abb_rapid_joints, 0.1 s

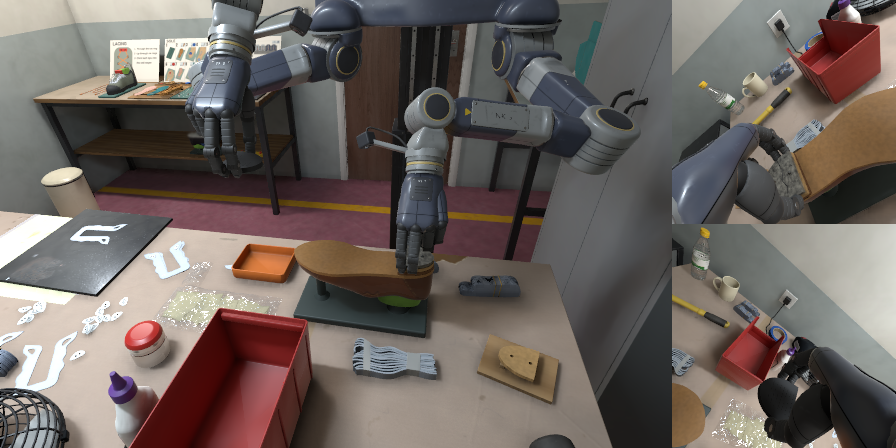R joints 45 89 -54 86 62 -96 32, 572 -256 333, 0 0 -100, 100 -3 0, 50, tips 16 15 124, 24 78 125, 6 81 125, -10 43 56, -22 42 51. L joints 15 74 -79 92 39 -89 69, 532 -1 146, 0 0 -100, -100 2 0, 52, tips 15 -14 124, 23 -81 125, 6 -80 125, -10 -40 60, -21 -40 54. Torso joints 658. Base. Camera 1055 6 566, -80 -20 -56, -21 98 -6
T_ROB_R: MoveAbsJ [45.3,89.3,-53.7,86.1,62.5,-95.9,32.1], vmax, fine, tool0;
T_ROB_R: g_MoveTo 49.8;
T_ROB_R: Set_thumb [15.7,14.9,124.2];
T_ROB_R: Set_index [23.6,78.3,125.4];
T_ROB_R: Set_middle [5.9,81.2,125.3];
T_ROB_R: Set_ring [-10.2,42.8,56.2];
T_ROB_R: Set_little [-22.0,42.3,50.9];
T_ROB_L: MoveAbsJ [15.0,73.6,-78.7,92.0,38.5,-89.0,69.4], vmax, fine, tool0;
T_ROB_L: g_MoveTo 51.9;
T_ROB_L: Set_thumb [15.2,-13.6,124.3];
T_ROB_L: Set_index [23.3,-81.1,125.1];
T_ROB_L: Set_middle [5.8,-79.9,125.1];
T_ROB_L: Set_ring [-9.6,-39.7,59.9];
T_ROB_L: Set_little [-20.8,-39.6,54.0];
Set_torso [657.9];
Set_base [0.0,0.0,0.0];

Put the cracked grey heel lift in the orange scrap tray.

T_ROB_R: g_MoveTo 34.8;
T_ROB_R: Set_thumb [16.3,36.5,120.3];
T_ROB_R: Set_index [22.5,68.6,124.2];
T_ROB_R: Set_middle [5.9,68.7,122.4];
T_ROB_R: Set_ring [-10.3,43.1,56.1];
T_ROB_R: Set_little [-21.5,41.8,51.2];
T_ROB_L: MoveAbsJ [14.9,74.2,-78.0,92.3,39.1,-89.8,69.2], vmax, fine, tool0;
T_ROB_L: g_MoveTo 37.4;
T_ROB_L: Set_thumb [16.3,-33.7,121.2];
T_ROB_L: Set_index [22.5,-70.0,124.1];
T_ROB_L: Set_middle [5.5,-68.9,122.9];
T_ROB_L: Set_ring [-9.6,-39.8,58.6];
T_ROB_L: Set_little [-20.6,-39.8,52.8];
Set_base [0.0,-0.1,0.0];
